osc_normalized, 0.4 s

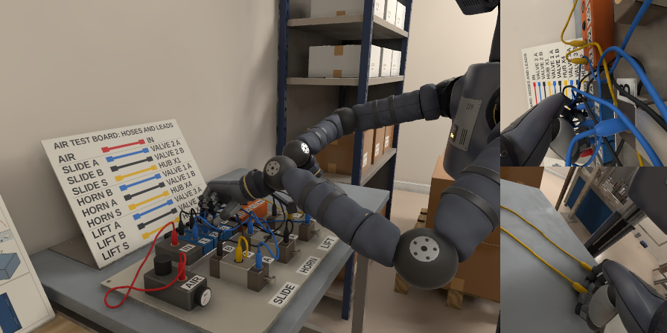R 409 -67 836, 0 -1 -100, -100 -5 0, 0, tips 18 35 106, 19 55 107, 6 45 62, -10 43 56, -22 42 51. L 702 198 908, 61 44 -65, -61 79 -3, 0, tips 16 -37 106, 18 -57 109, 6 -45 63, -10 -43 56, -22 -42 50. Base. Camera 449 938 1251, 18 -95 -25, -98 -19 0

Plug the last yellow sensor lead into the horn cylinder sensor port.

[0.000, 0.000, 0.000, 0.000, 0.000, 0.000, 1.00, 0.000, 0.000, 0.000, 0.000, 0.000, 0.000, 0.000, 0.000, 0.000, 0.000, 0.000, 0.000, 0.000, 0.000, 0.000, 0.001, -0.001, -0.025, 0.000, 0.000, 0.000, 1.00, -0.015, 0.142, 0.085, -0.030, -0.138, 0.079, 0.000, 0.006, 0.049, 0.001, 0.021, 0.049, 0.003, 0.010, 0.026, 0.000, 0.000, 0.000]
